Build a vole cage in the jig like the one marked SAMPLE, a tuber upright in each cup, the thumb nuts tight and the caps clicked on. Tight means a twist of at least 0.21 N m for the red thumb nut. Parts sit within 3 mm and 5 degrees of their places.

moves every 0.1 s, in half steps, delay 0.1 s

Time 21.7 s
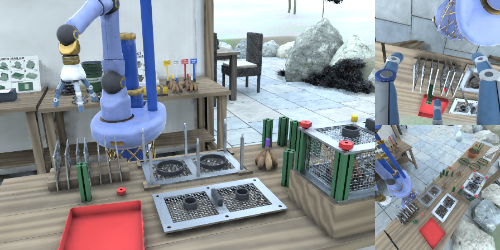C519 R394581555500600499600500494142t500418647i571541647m429541647e415492630

hold
R500494500
R500482500e500482500
R500466500e500464500
R500452500e500454500
R500448500e500456502
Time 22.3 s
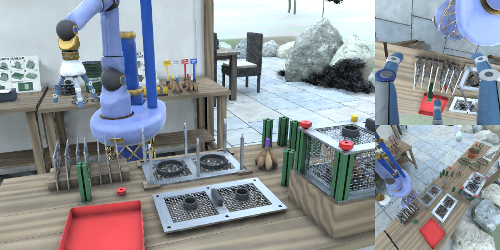C519 R394576555500600499600500494142t500418647i571541647m429541647e415488630

R500450500e500456502
R498454500e500456500
R500456500e500456500
R500458500e500456500
R500466500e500456496
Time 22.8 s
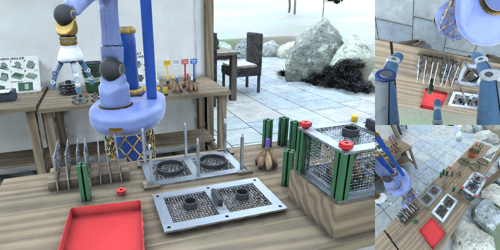C519 R394563555500600499600500494142t500418647i571541647m429541647e416477630

R500480500e500468496
R500494500
hold
hold
hold
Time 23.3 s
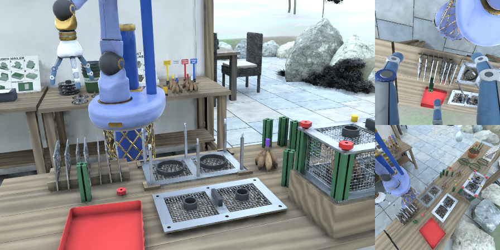C519 R394560555500600499600500494142t500418647i571541647m429541647e415470629

R507508473500498500500t500501500i499500500m501500500
R515518446500496500500t500507500i494497500m506497500
R521534424500492500500t500512500i490494500m510494500
R524546413500492500500t500511500i490494500m510494500
R527554409500490500500t500509499i491495499m509495499
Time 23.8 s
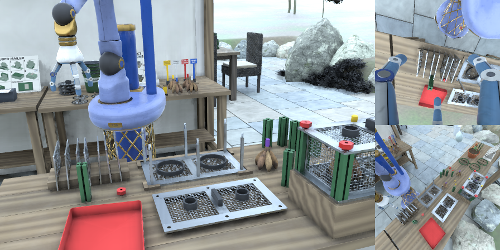C519 R397565544500600500600500498129t500427647i563536647m437536647e412471620

R525556409498490500500t500506500i491495500m509495500
R525556409498492500500t500505500i491494500m509495500
R525556409498492500500t500505500i490494500m510494500
R527558409498492500500t500507500i490494500m510494500
R526560411496490500500t500508500i490495500m510494500
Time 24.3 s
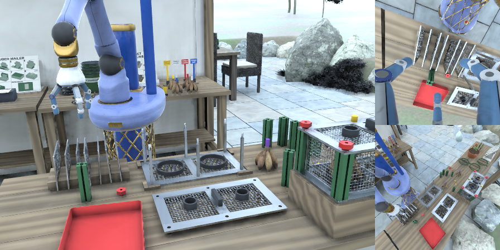C519 R404579520500600501600500506101t500437647i549528647m451529647e406478594

R526560411496490500500t500508500i490494500m510494500
R526558411498490500500t500508500i490494500m510494500
R526560411498492500500t500508500i490494500m510494500
R524562415496492500500t500509500i495498500m504497500
R520554434496492498500t500510500i495497500m505497500
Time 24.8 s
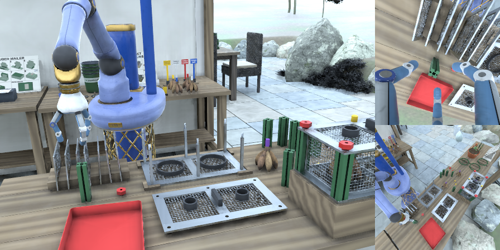C519 R411595497500600501599500514071t500450647i535520647m465520647e405493570

R514544452498494498500t500512500
R505526473t500502500i495497499m505497499
Rt500511497i483490494m517490494
Rt500504500i499500500m501500500
Rt500509498i493496498m507496498
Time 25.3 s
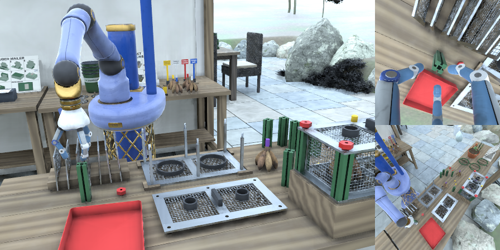C519 R413603488500600501598499517045t500463646i524514644m476514644e406504560

Rt500499501i508505502m492505502
hold
Ri507504502m494504502
Rm497502501
R500502500
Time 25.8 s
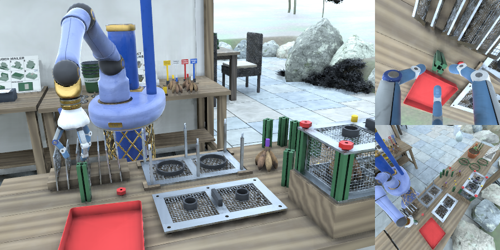C519 R413603488500600500599499517054t500464646i530518646m470518646e406504560

R502520502
R504540504500500502500
R504546504
R502544504
R500540502
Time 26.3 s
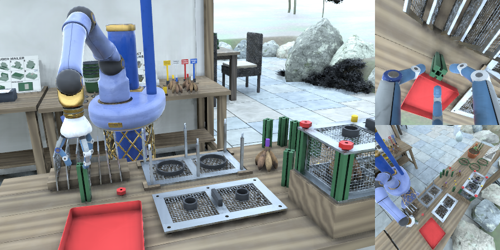C519 R414611489500600500599500517055t500464646i531518647m469518647e406506558

R500536500
R500522500
hold
hold
Rt500502500i497498500m502499500
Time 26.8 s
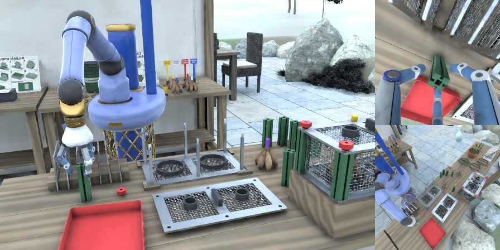C519 R414617489500600500599500517055t500464646i531518647m469518647e406509556

Rt500508500i492495500m507496500
Rt500511500i489494500m510494500
Rt500511500i490494500m510494500
Rt500503499i495497498m505497498
Rt500511496i484491493m515491493
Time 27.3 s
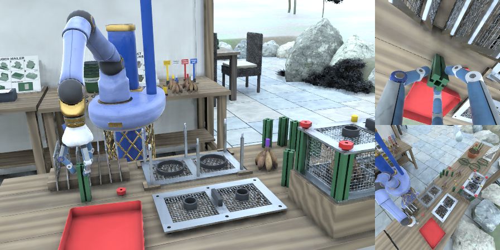C519 R414617489500600500599500517034t500475646i522512647m478512647e406509556

R500500500t500519491i473485484m526486485
Rt500524488i468483478m532483479
Rt500523487i468483477m532484478
Rt500521488i468484478m531485479
Rt500519489i469485479m530485480
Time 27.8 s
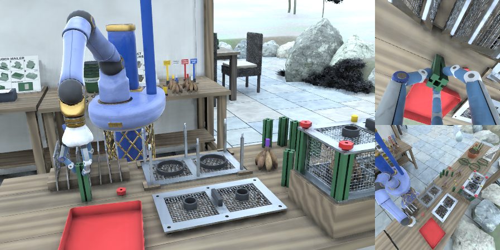C519 R414617489500600500599500517026t500480644i520509645m480509645e406509556

Rt500519491i469485480
Rt500519490
R502496500
R506478501
R515458507
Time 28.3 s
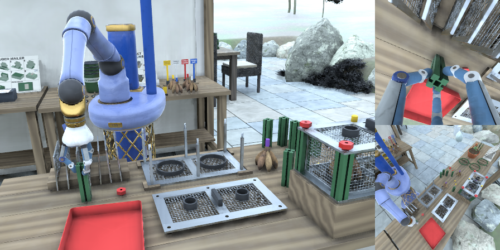C519 R414616489500600500599500517026t500480644i520509645m480510645e406509556

R536440517500498500500
R557430525500496500500i469486480m530486481
R571428527500496500500
R575430531502496500500
R577430531502496500500
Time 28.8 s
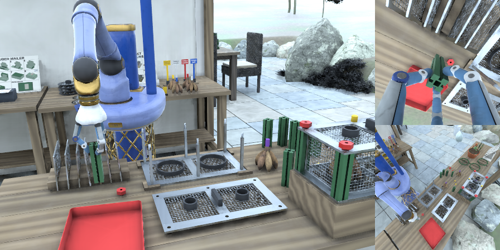C519 R427600494500600500598500519026t500480644i519509645m480510645e411500563

R577432531502496500500t500518491i469487480m530487481
R579432533502494500500
R579434533
R579434533500496498500
R579436533500496498500
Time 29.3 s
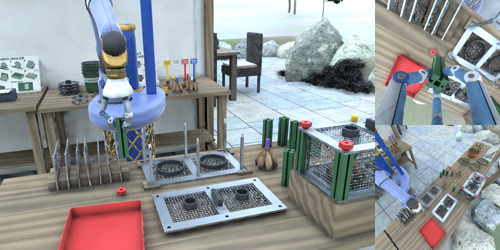C519 R447582503500600500597500523026t500481644i519510645m480510645e419491572

R577442533502496500500
R569454528502496500500
R548478520
R525500512
R508508503t500516492i470488481m530488482
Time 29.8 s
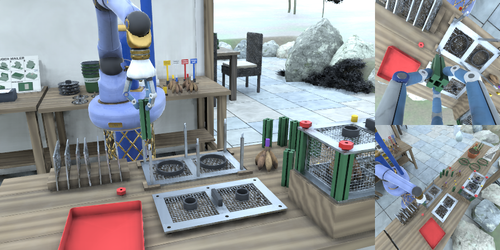C519 R464572510500600500597500526026t500481644i519510645m480510645e425487578

hold
hold
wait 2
R502506502
R505514506498498500500
R505520508498498502500
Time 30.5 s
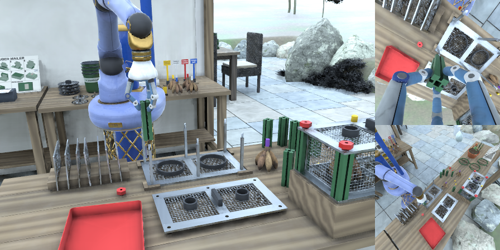C519 R465573510500600501596500526026t500481644i519510645m480510645e426488577

R505520506i469488481m531489481
R502522504
R500524502
R500526502
R500526500
